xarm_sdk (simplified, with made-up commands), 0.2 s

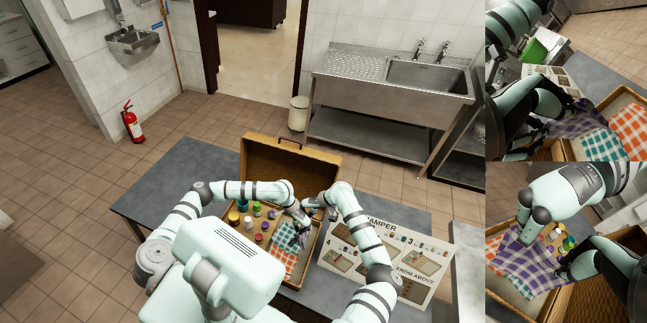R 523 -61 1055, 1 0 -100, -1 100 0, 0, tips 13 28 105, 19 41 105, 3 42 106. L 441 -62 1056, 0 0 -100, -1 100 0, 0, tips 13 -30 105, 19 -42 105, 3 -42 106. Base. Camera -100 -138 1944, 62 36 -70, 46 -89 -5
right.set_servo_cartesian([522.7, -61.0, 1054.7, -180.0, 0.3, -179.5])
right.set_gripper_position(2)
right.move_thumb(12.9, 28.5, 105.4)
right.move_index(18.6, 40.8, 105.1)
right.move_middle(3.2, 41.8, 105.6)
left.set_servo_cartesian([441.2, -61.8, 1056.4, 179.9, 0.1, -179.6])
left.set_gripper_position(0)
left.move_thumb(12.7, -30.2, 105.2)
left.move_index(19.3, -41.7, 105.4)
left.move_middle(3.0, -42.2, 105.8)
base.move(0.0, 0.0, 0.0)

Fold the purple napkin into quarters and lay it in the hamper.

right.set_servo_cartesian([510.9, -75.8, 1052.5, -180.0, 0.0, -179.4])
right.set_gripper_position(0)
right.move_thumb(15.5, 53.1, 95.4)
right.move_index(15.5, 25.9, 98.0)
right.move_middle(3.9, 34.7, 102.0)
left.set_servo_cartesian([429.5, -75.8, 1053.9, 180.0, 0.1, -179.6])
left.move_thumb(14.8, -54.4, 95.2)
left.move_index(15.5, -27.0, 98.6)
left.move_middle(3.7, -33.8, 100.9)
base.move(0.0, -0.1, 0.0)
